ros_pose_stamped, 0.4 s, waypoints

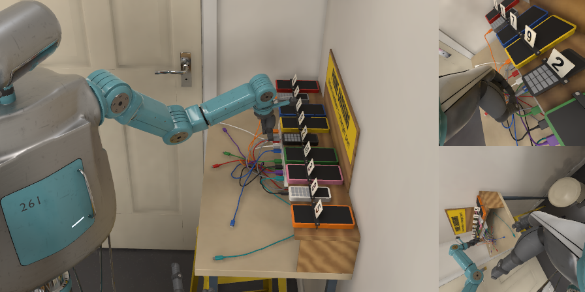R 433 125 200, -59 78 21, 35 48 -80, 96, tips 15 -12 123, 21 106 124, 4 106 125. L 170 754 133, 31 -12 -94, 67 -68 31, 0, tips 17 -39 106, 19 -52 108, 7 -45 63. Base. Camera 986 -414 1072, -55 62 -56, 75 67 0
right_pose: {position: {x: 0.4334, y: 0.1252, z: 0.2003}, orientation: {x: -0.509, y: -0.372, z: 0.016, w: 0.776}}
right_gripper: {position: 0.0960}
right_thumb: {thumb_x: 0.0151, thumb_y: -0.0120, thumb_z: 0.1231}
right_index: {index_x: 0.0212, index_y: 0.1057, index_z: 0.1242}
right_middle: {middle_x: 0.0041, middle_y: 0.1063, middle_z: 0.1253}
left_pose: {position: {x: 0.1702, y: 0.7536, z: 0.1332}, orientation: {x: 0.907, y: 0.385, z: 0.123, w: 0.119}}
left_gripper: {position: 0.0000}
left_thumb: {thumb_x: 0.0165, thumb_y: -0.0387, thumb_z: 0.1064}
left_index: {index_x: 0.0189, index_y: -0.0525, index_z: 0.1081}
left_middle: {middle_x: 0.0066, middle_y: -0.0453, middle_z: 0.0626}
base: {forward: 0.0000, left: 0.0000, turn_left: 0.000}

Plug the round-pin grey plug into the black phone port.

right_pose: {position: {x: 0.4325, y: 0.1248, z: 0.2008}, orientation: {x: -0.509, y: -0.372, z: 0.016, w: 0.776}}
right_thumb: {thumb_x: 0.0150, thumb_y: -0.0120, thumb_z: 0.1231}
left_pose: {position: {x: 0.1528, y: 0.7443, z: 0.1314}, orientation: {x: 0.923, y: 0.360, z: 0.136, w: 0.018}}
left_thumb: {thumb_x: 0.0177, thumb_y: -0.0413, thumb_z: 0.1055}
left_index: {index_x: 0.0190, index_y: -0.0493, index_z: 0.1073}
left_middle: {middle_x: 0.0066, middle_y: -0.0443, middle_z: 0.0646}
base: {forward: -0.0003, left: -0.0002, turn_left: 0.001}
